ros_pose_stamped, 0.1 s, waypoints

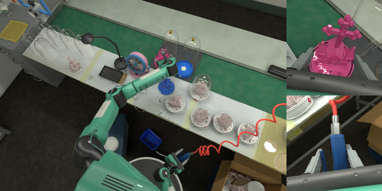R 372 -55 723, 84 -16 -52, -29 -94 -17, 53. L 796 424 819, 45 65 -61, 83 -56 1, 92. Base. Camera 204 -63 2012, 23 32 -92, 63 -77 -11
right_pose: {position: {x: 0.3722, y: -0.0545, z: 0.7231}, orientation: {x: -0.854, y: 0.171, z: -0.491, w: 0.003}}
right_gripper: {position: 0.0526}
left_pose: {position: {x: 0.7963, y: 0.4241, z: 0.8189}, orientation: {x: -0.791, y: -0.423, z: -0.392, w: 0.204}}
left_gripper: {position: 0.0917}
base: {forward: 0.0000, left: 0.0000, turn_left: 0.000}

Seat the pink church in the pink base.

right_pose: {position: {x: 0.3721, y: -0.0548, z: 0.7239}, orientation: {x: -0.854, y: 0.171, z: -0.492, w: 0.003}}
right_gripper: {position: 0.0516}
left_pose: {position: {x: 0.7928, y: 0.4198, z: 0.8309}, orientation: {x: -0.792, y: -0.425, z: -0.389, w: 0.201}}
base: {forward: 0.0008, left: -0.0004, turn_left: 0.000}
